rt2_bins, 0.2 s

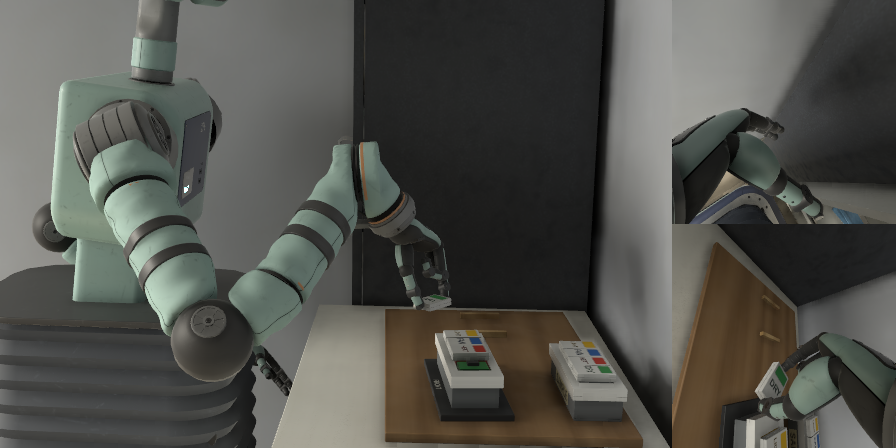R 461 -199 955, 25 -21 -95, 65 76 0, 26, tips 13 13 105, 12 65 106, 6 38 53. L 200 216 673, 63 -58 -51, -28 -79 54, 81, tips 13 10 103, 18 -89 104, 3 -89 105. Base. Camera 417 -1433 1301, -7 98 -20, 100 7 0

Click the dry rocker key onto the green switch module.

0 134 105 129 127 128 99 222 128 129 127 128 126 127 128 128 128 128 128 128 128 128 128 0 128 128 128 128 128 128 128 128 128 128 128 128
